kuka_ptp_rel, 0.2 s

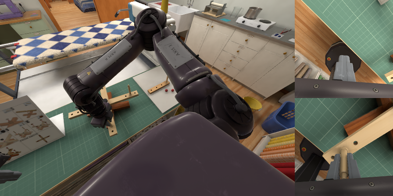R joints 106 19 -113 111 -68 8 140, 401 -39 144, 0 0 -100, 65 -76 0, 13. L joints 140 60 -128 127 -82 22 0, 384 266 262, 0 0 -100, 50 -86 0, 0. Torso joints 776. Base. Head -44 54. Camera 109 -48 657, 42 -41 -81, -69 -72 0

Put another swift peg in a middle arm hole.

R: PTP_REL {A1 0.76, A2 5.60, A3 -1.11, A4 4.51, A5 -0.11, A6 -1.36, A7 -1.53}
R: GRIP(0.0)
L: PTP_REL {A1 -0.03, A2 0.02, A3 -0.03, A4 -0.05, A5 0.01, A6 -0.03, A7 -0.06}
